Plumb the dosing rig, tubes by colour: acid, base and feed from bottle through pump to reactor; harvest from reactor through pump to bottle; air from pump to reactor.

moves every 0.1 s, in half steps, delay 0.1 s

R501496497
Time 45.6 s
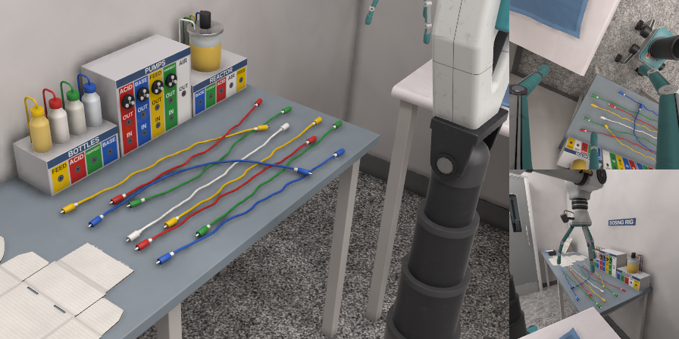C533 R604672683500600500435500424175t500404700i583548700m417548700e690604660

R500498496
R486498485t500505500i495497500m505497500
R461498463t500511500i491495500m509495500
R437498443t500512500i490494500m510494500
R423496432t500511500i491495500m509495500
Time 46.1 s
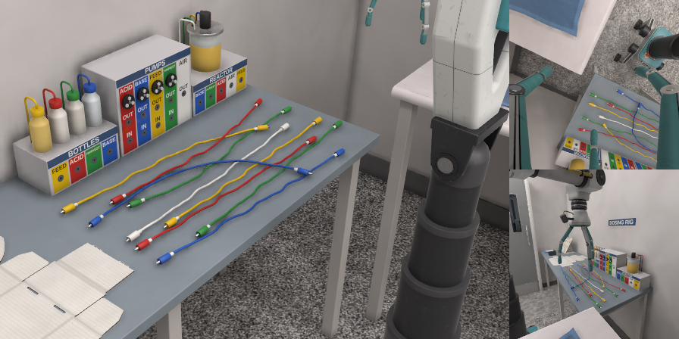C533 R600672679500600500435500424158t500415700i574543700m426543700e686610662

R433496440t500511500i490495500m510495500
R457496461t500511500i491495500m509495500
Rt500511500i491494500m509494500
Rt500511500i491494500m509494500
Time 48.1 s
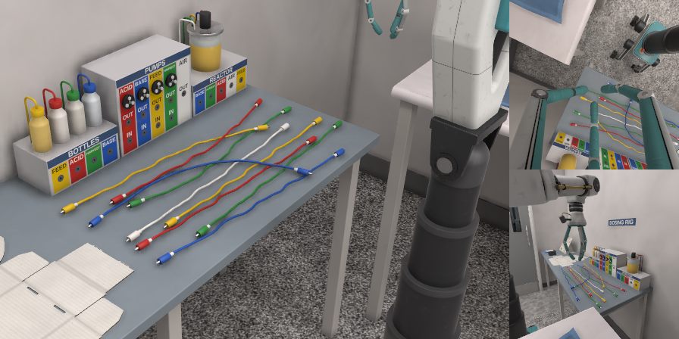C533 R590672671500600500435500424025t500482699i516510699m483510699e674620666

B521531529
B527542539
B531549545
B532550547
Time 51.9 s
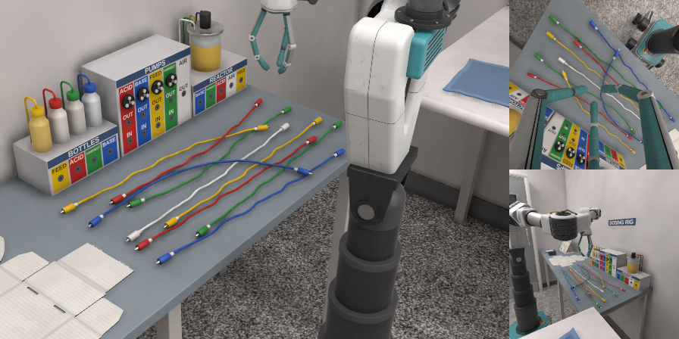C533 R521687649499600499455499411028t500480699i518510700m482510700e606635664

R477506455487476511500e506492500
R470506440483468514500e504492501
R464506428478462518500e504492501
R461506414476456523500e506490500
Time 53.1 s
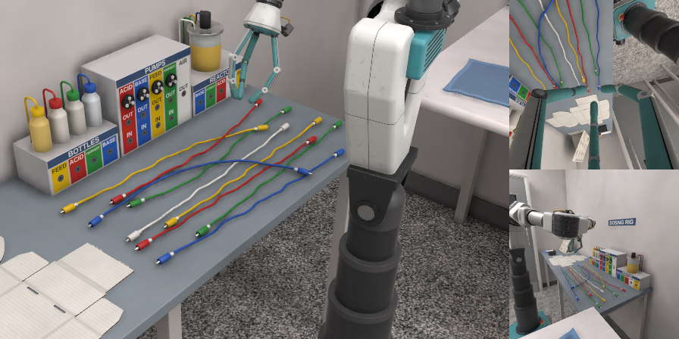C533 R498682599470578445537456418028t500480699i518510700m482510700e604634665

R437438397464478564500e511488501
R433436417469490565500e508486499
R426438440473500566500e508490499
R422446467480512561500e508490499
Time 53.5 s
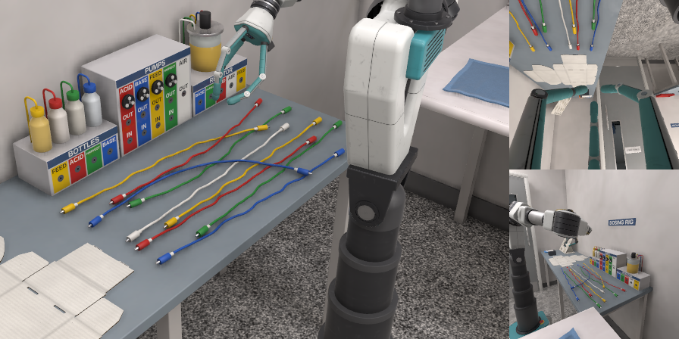C533 R488672584456556430559459430028t500480699i518510700m482510700e603632666

R420458494490522558500e512492498
R426472518500528552500e514492498
R435482534514528548500e516488499
R447486543527526544500e515484499
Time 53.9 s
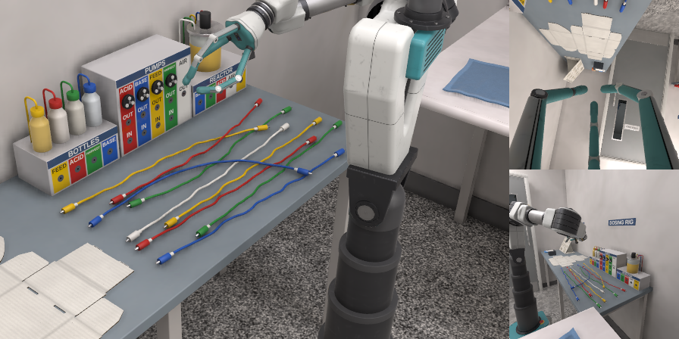C533 R474664583434534433562475426028t500480699i518510700m482510700e604631666

R457488548536524541500e516480499
R465492554543522534500
R472500562549524526500
R474510574552524519500e518482498
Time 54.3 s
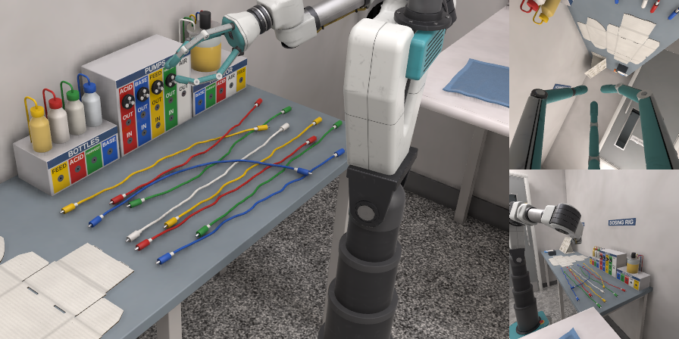C533 R465663593419529449554503416028t500480699i518510700m482510700e605628666

R476522581553526508500e514488498
R477542590551526496500
R475562586549526482500
R469574571541522472500e453494509
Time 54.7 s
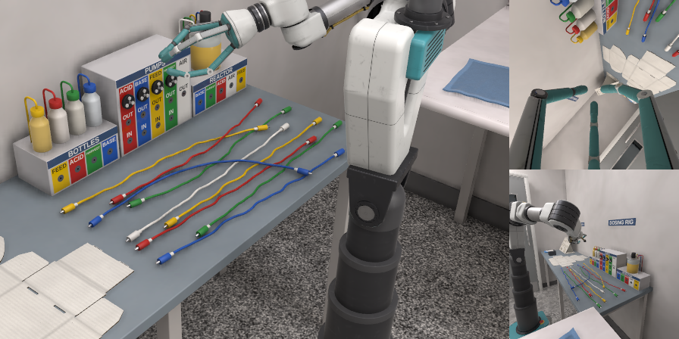C533 R460669611412539473541532414028t500480699i518510700m482510700e605625666

R461582542534516464500e422498513
R462586512528508457500e403500513
R470584485524502452500e387494509
R481582468521496449500e388494505
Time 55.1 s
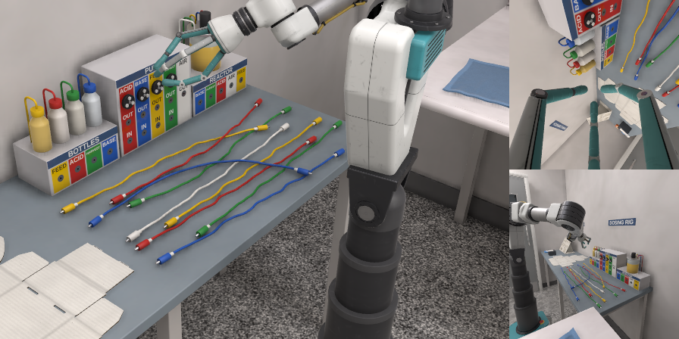C533 R454685617422561487543538418028t500480699i518510700m482510700e590625668

R498578454521490447500e388492499
R512572448521484447500e391486494
R526564445521480447500e398486489
R537556446521478447500e403484486
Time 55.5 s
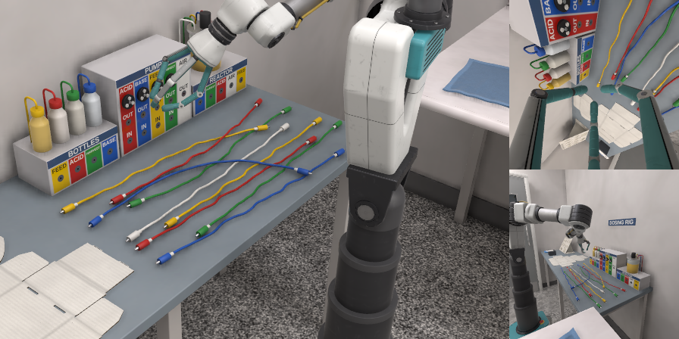C533 R457699610444582490559532426028t500480699i518510700m482510700e571624668

R545546445519476450500e410482483
R552536447518474452500e415482479
R556528452517472455500
R555520457515474457500
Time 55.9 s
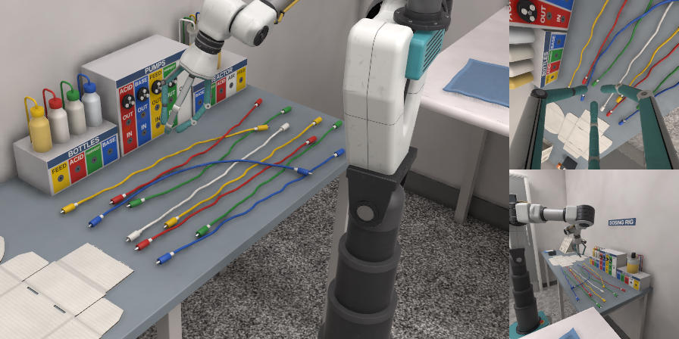C533 R466707602470595493577520439028t500480699i518510700m482510700e556621664

R553514462513474462500
R550510467512476467500
R544504473510480472500
R537500479507484477500
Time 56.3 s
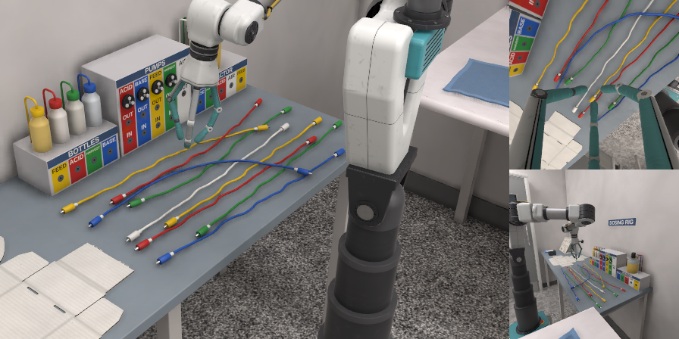C533 R476710597490599498587507451028t500480699i518510700m482510700e547617661

R530498484506486481500
R522498489504490486500
R514498491
R506498494501498496500
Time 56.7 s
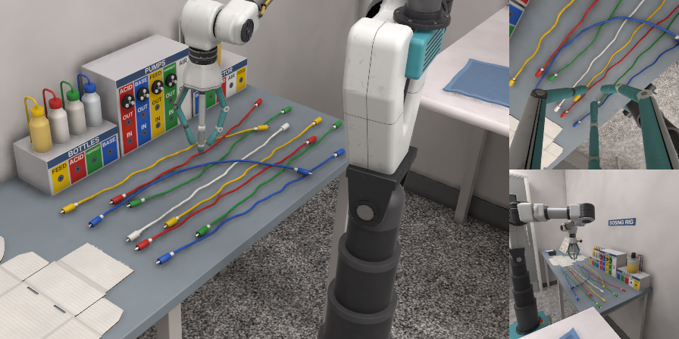C533 R480710595499600500590501457028t500480699i518510700m482510700e543616659

hold
hold
hold
R487506498
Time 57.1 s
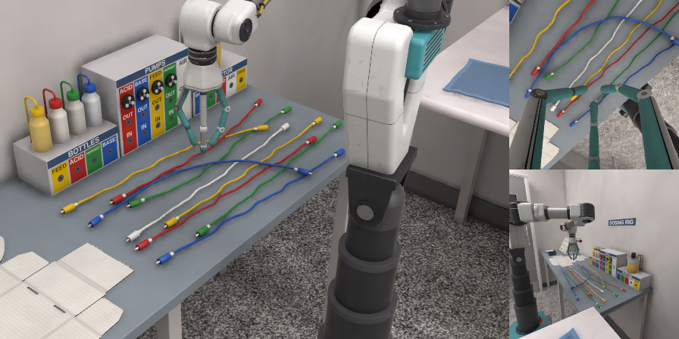C533 R481710595500600500590500457028t500480699i518510700m482510700e542616659

R470518497
R441538498
R415554498500502500500
R397566500
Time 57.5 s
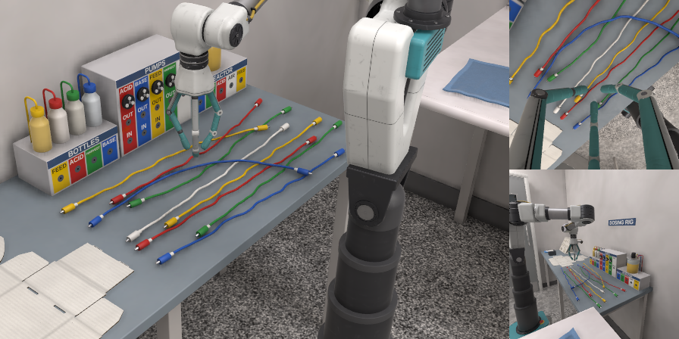C533 R473715595501600500590499457028t500480699i518510700m482510700e537619656

R389570501501504502500
R386572499
R386572499501504502500
R388570499
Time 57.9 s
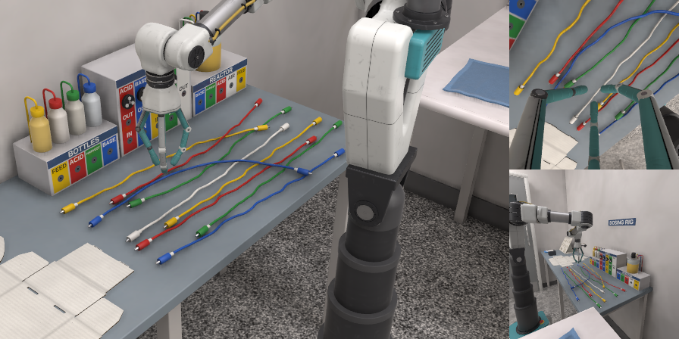C533 R454727596501600499589499455028t500480699i518510700m482510700e524627647

R394566499
R413554499501502502500
R435540500
R464522499
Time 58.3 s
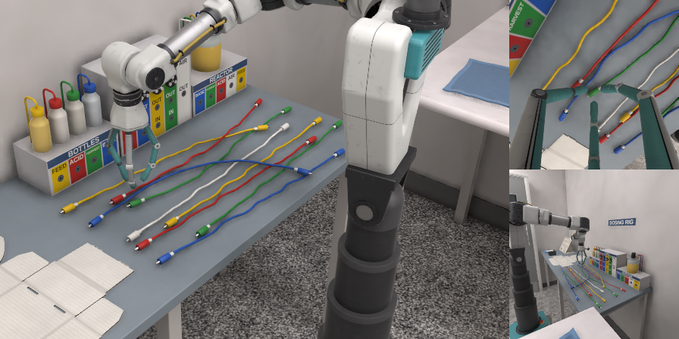C533 R438738596501600499589499454028t500480699i518510700m482510700e515634637

R483508499
hold
hold
hold
R491506480503500501500
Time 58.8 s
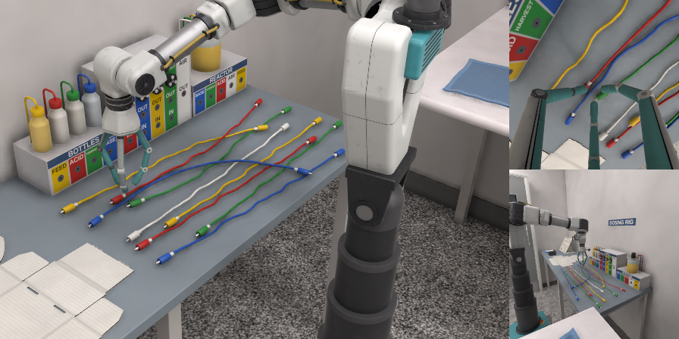C533 R436739596500600500589499454028t500480699i518510700m482510700e513635635

R481512460503498501500e472508467
R464524430e455520439
R452530412501496502500e447524423
R454536418501496502500
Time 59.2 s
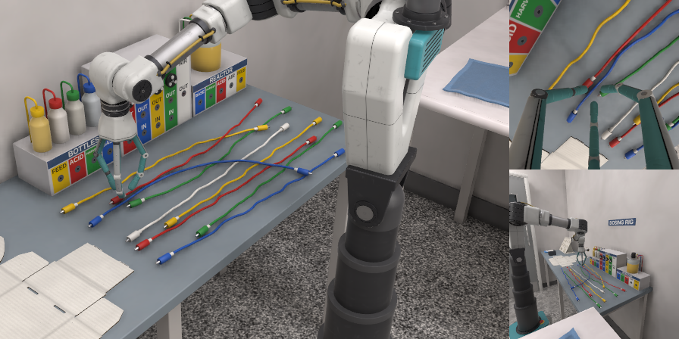C533 R431742587500600500589500455028t500480699i518510700m482510700e508637627

R464538436501496502500
R481536462
R491528480t500503500i497498500m503498500
R498518492t500505500i495497500m505497500
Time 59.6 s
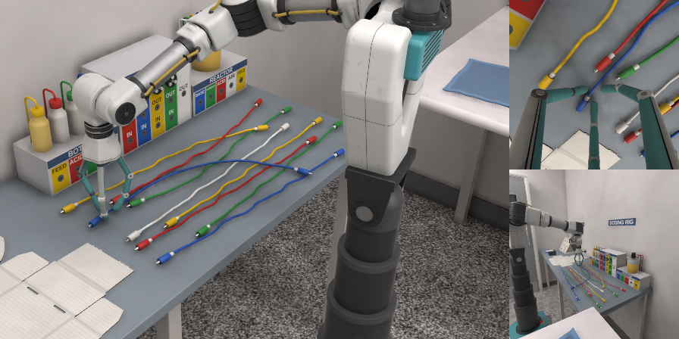C533 R427748580500600501590501456028t500480699i518510700m482510700e503642619

R501510496i495497500m505497500
Rt500505500i495498500m505497500
Rt500505500i495498500m504497500
Rt500505500m504497500
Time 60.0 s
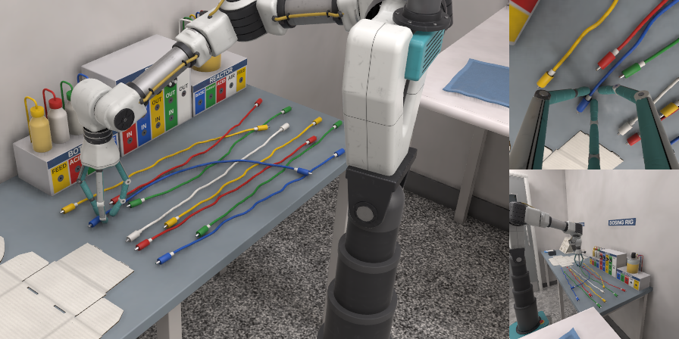C533 R426749579499600500590501457014t500487699i512507699m489507699e503642618

Rt500505500i496498500m504498500
Rt500505500i496497500m504498500
R504504499t500506500i496497500m500499500
R504490499t500506500i496497500
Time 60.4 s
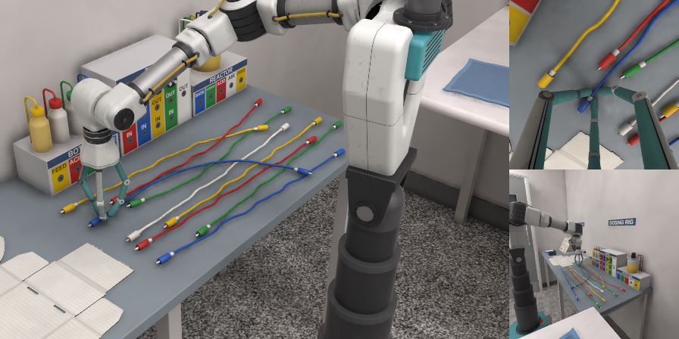C533 R426749579499600500590501457009t500489700i510506700m491506700e503642618

R504474499t500507499i495496500m499499500
R504458499t500505499i494496499
R501450497t500503499i493495499
R503462497t500507497i494495497m504496498
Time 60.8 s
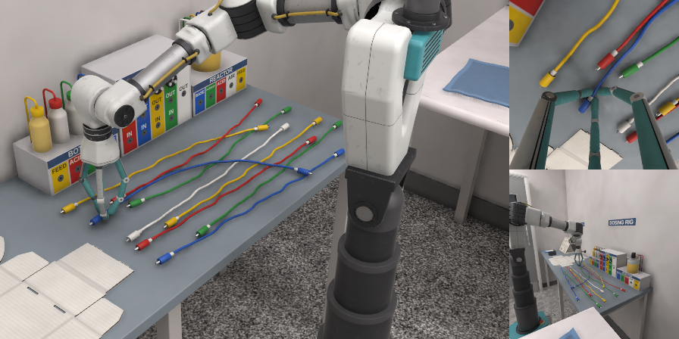C533 R426744579499600500590501457008t500490701i509506701m491507700e503640620

Rt500512495i488492494m509493496
Rt500516494i483490492m514490494
hold
Rt500511496i488492495m507491497
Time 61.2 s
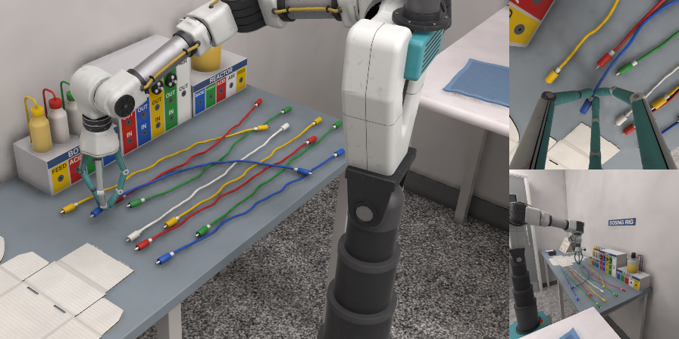C533 R426742579499600500590501457005t500492700i508505700m496508698e503638621

Rt500508497i491494496m499494499
hold
hold
hold
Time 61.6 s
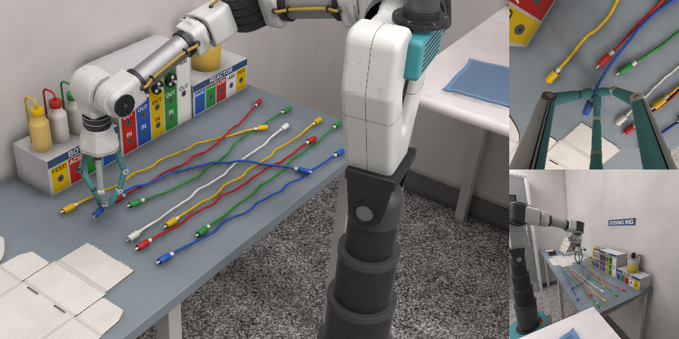C533 R426742579499600500590501457004t500492700i508505700m499507697e503638621

hold
hold
hold
R503492501500506500500
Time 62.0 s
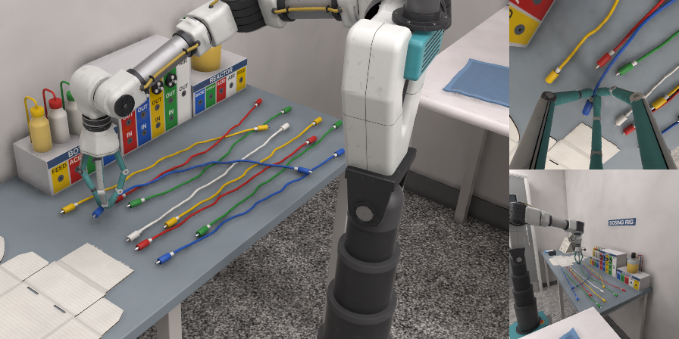C533 R426742579499600500590501456004t500492700i508505700m499507697e503638621

R505488509500514500500
R506480519503526501500
R511474526503536501500e509484522
R512468530503544501500e513480527
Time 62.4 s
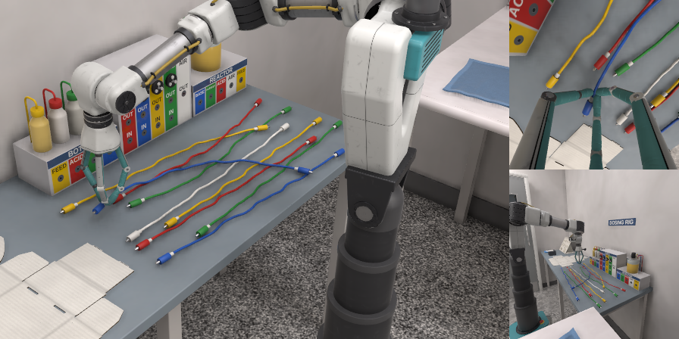C533 R427739582499600501584502446004t500492700i508505700m499507697e505637623

R514466535501548502500e514478531
R514466535501550502500
R514468537501550502500
R514468535501550504500
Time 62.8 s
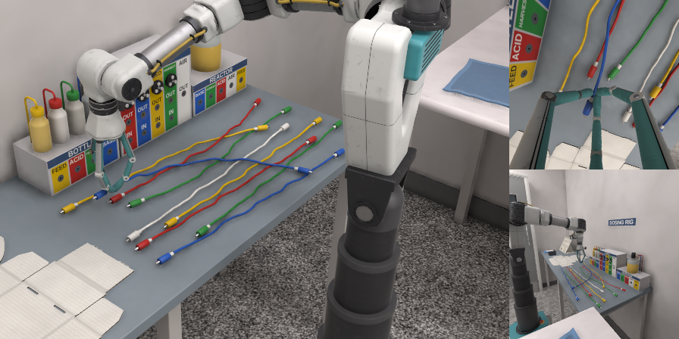C533 R429734589498600502563503423004t500492700i508505700m499507697e508633629

R512470536501550504500
R514476535501550504500
R514484537501550502500
R515490539501550502500
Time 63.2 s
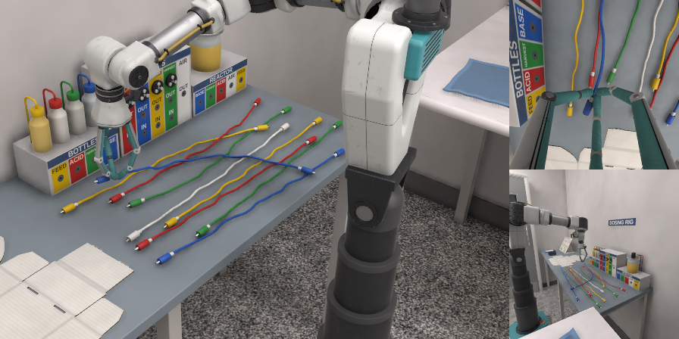C533 R431730595497600503539504408004t500492700i508505700m499507697e512632634

R515494539501550502500
R515496539501550504500e523500524
R515498539499550504500e523496526
R515500539499550504500e525500525
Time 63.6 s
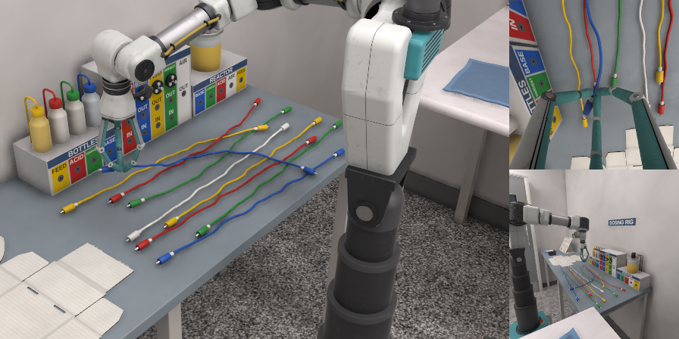C533 R433730602496600504514505401004t500492700i508505700m499507697e515632638

R516502541499550504500e525506524
R515506539499550504500e524510522
R515512539499550504500
R514518537499548504500
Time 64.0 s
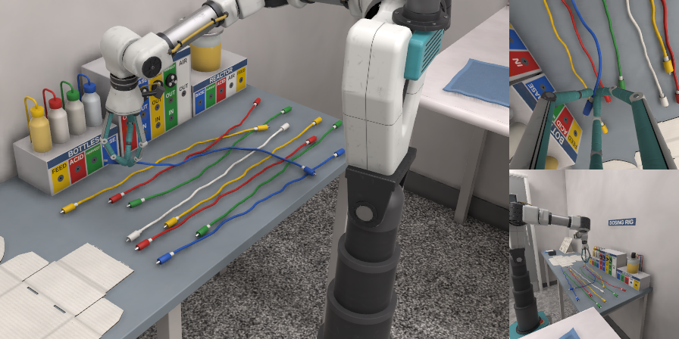C533 R436731609495600505482504402004t500492700i508505700m499507697e520633642

R514522537499548504500
R512524536499548504500
R512524536499550504500
R512524536497550505500
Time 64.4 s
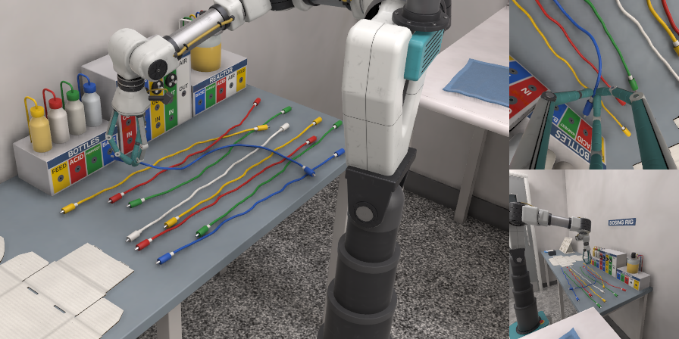C533 R438735615494600506459503409004t500492700i508505700m499507697e523636645

R510524537497548505500
R502530537499540504500
R491532537499530504500e501516496
R482528529
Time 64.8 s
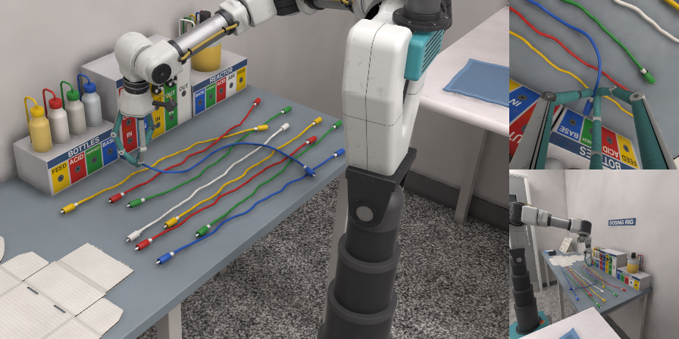C533 R438740622493600506438501422004t500492700i508505700m499507697e526639646

R482522521
R487512511
hold
R497500499
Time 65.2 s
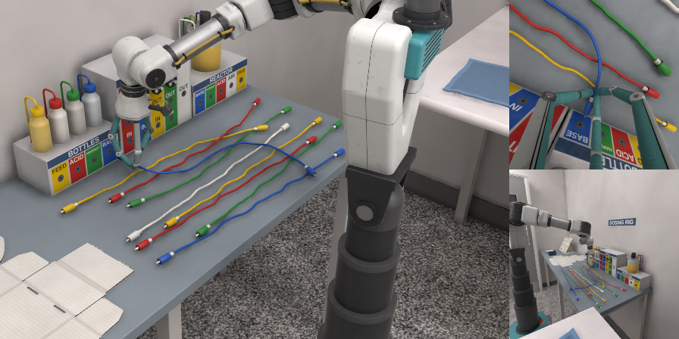C533 R435743625492600506436500424004t500492700i508504700m499507697e524640644

hold
hold
hold
hold
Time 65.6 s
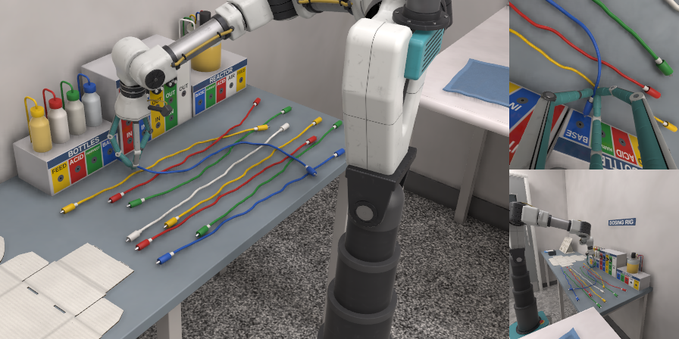C533 R435743625492599506436500423004t500492700i508504700m499507697e524640644

hold
hold
hold
R494494502500504500500
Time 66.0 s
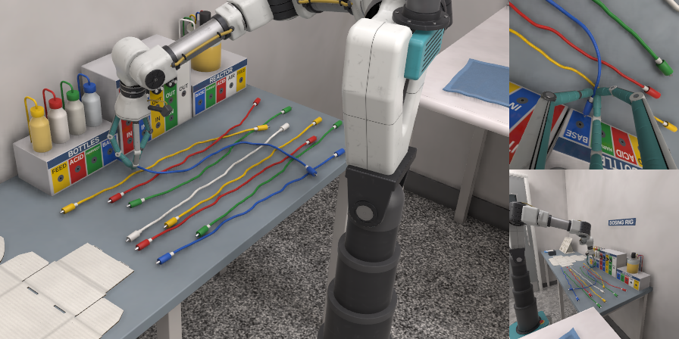C533 R435743625492599506436500423004t500492700i508504700m499507697e524640644

R488492508500506500500
R481492513
R479494513
R481494513
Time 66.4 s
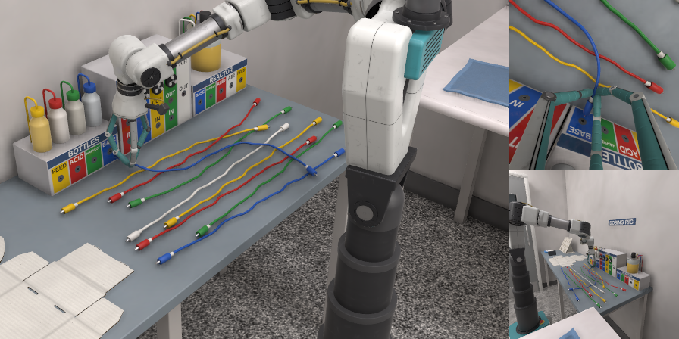C533 R432743627493600506434500425004t500492700i508504700m499507697e523640643

R485496511501500502500
R488494508
R490494503503496503500
R491490499506492506500t500510497m499494500
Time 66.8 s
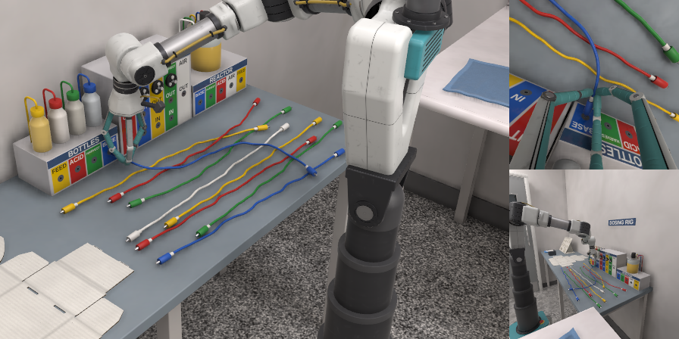C533 R431743628492599507434500424004t500491700i508504700m500507697e522641642

R492490496511486509500t500511497i489494496m500493500
R496488493514482512500t500512496i487493495m501493499
R496488493515478514500t500513495i486493494m502492498
R496490495512484511500t500514495i485492494m504491497
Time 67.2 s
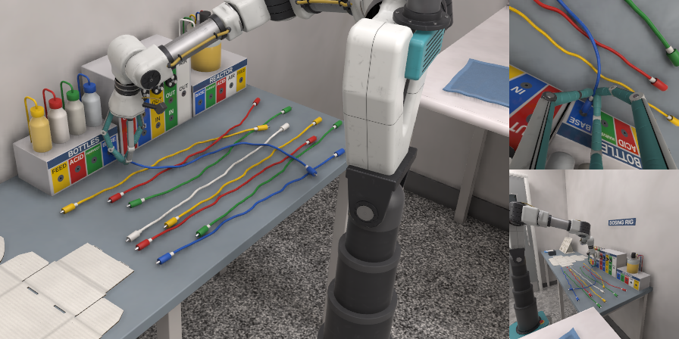C533 R430742628486598512441501419003t500492700i508504700m500507697e524640644

Rt500515495i483491493m505490497
hold
hold
hold
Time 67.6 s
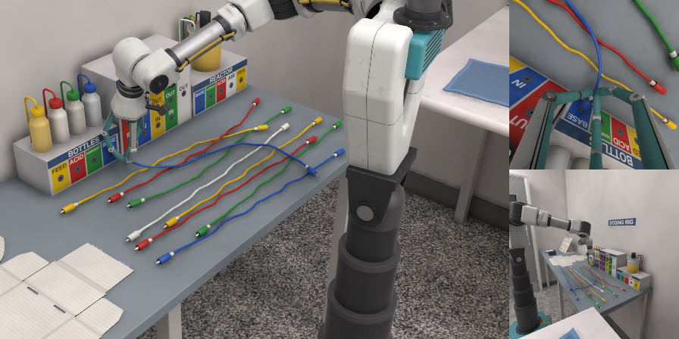C533 R430741627483598514444502417003t500492700i508504700m501506697e524640644

R496494501t500515494
hold
hold
R495494504t500520492i477487489m511488493
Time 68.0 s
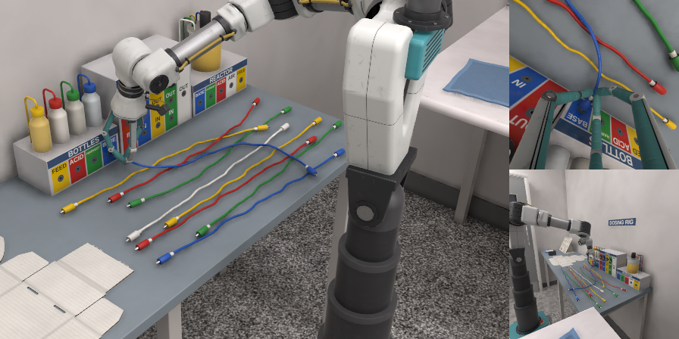C533 R430741627483598514444502417003t500492700i508504700m501506697e524640644

R494494506t500522491i475486488m512487492
R490492509m512487492
R487492511
R485492511
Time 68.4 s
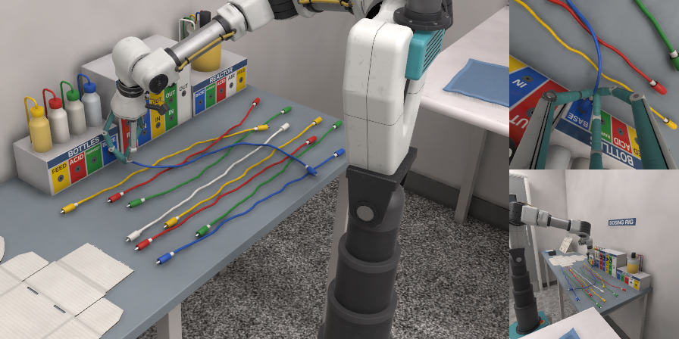C533 R429741628484598514444502417002t500492700i508504700m503505695e524640644

R483492512
hold
hold
hold
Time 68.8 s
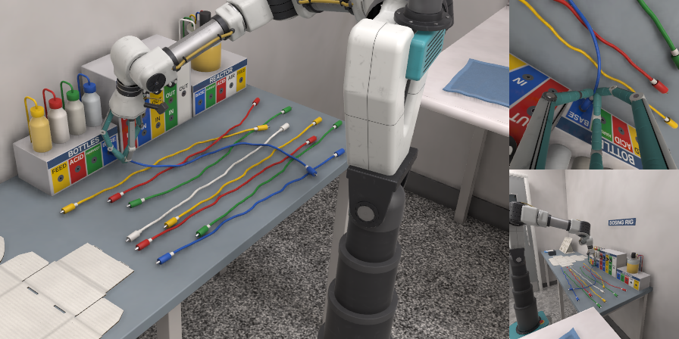C533 R429741628484598513444502417003t500492700i508504700m503505695e524640644

hold
R485494511t500530486i464480480m520481488
R483496514t500536482i457476474m527478482
R482496514t500537481i457475473m527477481
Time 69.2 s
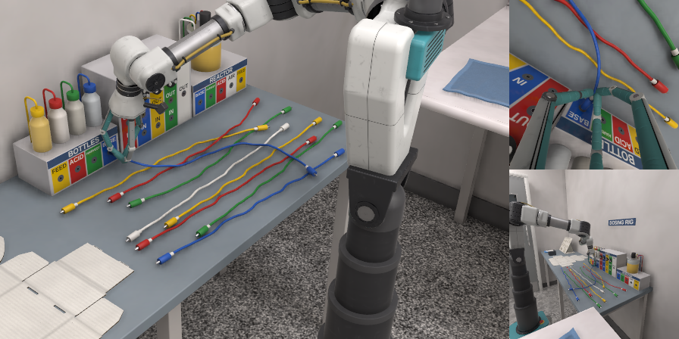C533 R429741628484598513444502417002t500493700i508504700m504505695e523640643

R482494516
Ri457475473m528477481
R487492511
hold
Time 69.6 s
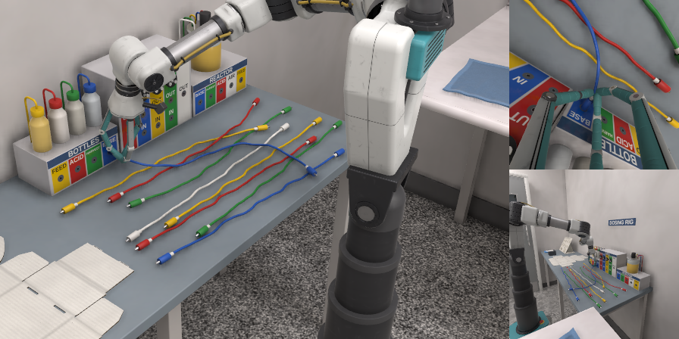C533 R428741629484598513444502417002t500493700i508504700m503505695e523640643

hold
R495494504t500529486i465480480m520481487
R501496497t500524490i471484485m514485492
R506498494t500520492i476486489m509488495
R508500491t500517494i479488491m506490497e506496506
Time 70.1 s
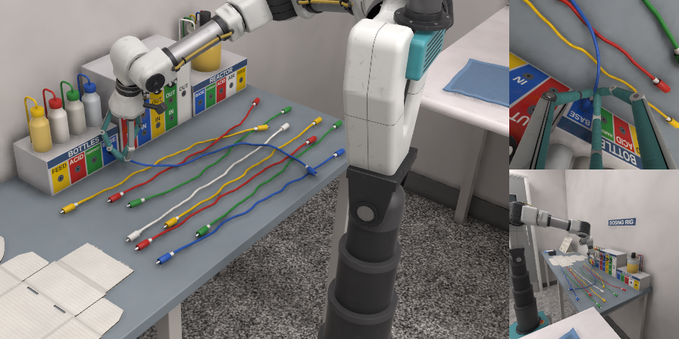C533 R429741628483598514444502417002t500493700i508504700m503505695e524640644

Rt500513495i485491493m501493499
Rt500510497i489494496m497495501
hold
hold
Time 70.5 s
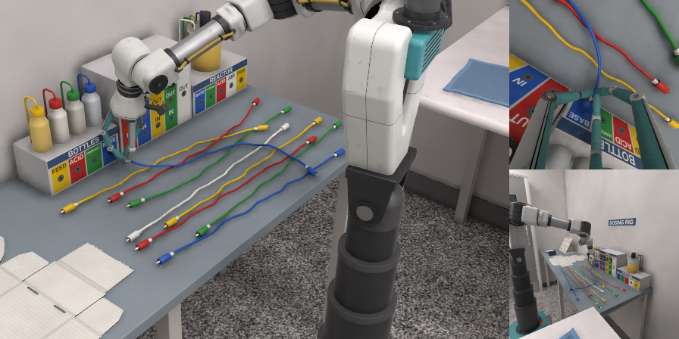C533 R429741628483597514444502417002t500492701i508505700m501505696e524640644

Rm498496501
Rt500508497i491495496m496497501
R501498497t500500498i498499498m490500503
R500498500t500491499i506504499m483504504
Rt500489499i509505499m482506504
R500490500t500490500i510505500m482506504
